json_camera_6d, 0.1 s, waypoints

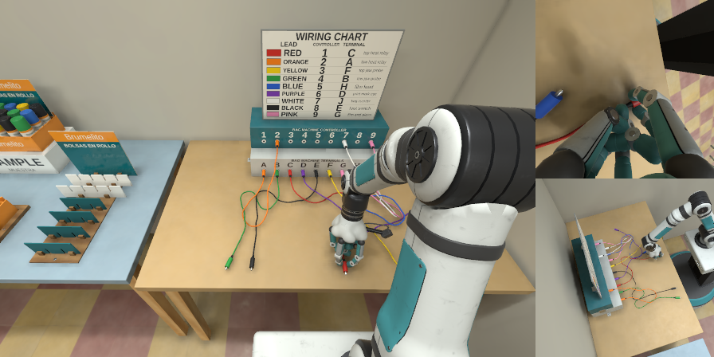R 232 240 758, -2 91 42, -97 9 -23, 22, tips 0 25 107, 22 -8 151, 12 17 150, 4 -12 124, 23 9 79. Base. Head 0 45. Camera 1557, 0 -71 -71
{"arm": {"position": [0.232, 0.240, 0.758], "rotation": [0.248, 0.413, -0.876, -0.968, 0.086, -0.234], "gripper": 0.022, "thumb": [0.000, 0.025, 0.107], "index": [0.022, -0.008, 0.151], "middle": [0.012, 0.017, 0.150], "ring": [0.004, -0.012, 0.124], "little": [0.023, 0.009, 0.079]}, "base": [0.000, 0.000, 0.000], "head": [0.001, 0.785]}

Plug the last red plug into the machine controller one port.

{"arm": {"position": [0.232, 0.241, 0.760], "rotation": [0.258, 0.416, -0.872, -0.966, 0.093, -0.242], "gripper": 0.027, "thumb": [0.000, 0.028, 0.100], "index": [0.016, -0.004, 0.150], "middle": [0.010, 0.011, 0.148], "ring": [0.013, -0.016, 0.112], "little": [0.021, 0.006, 0.093]}, "base": [0.000, 0.000, 0.000], "head": [-0.007, 0.791]}
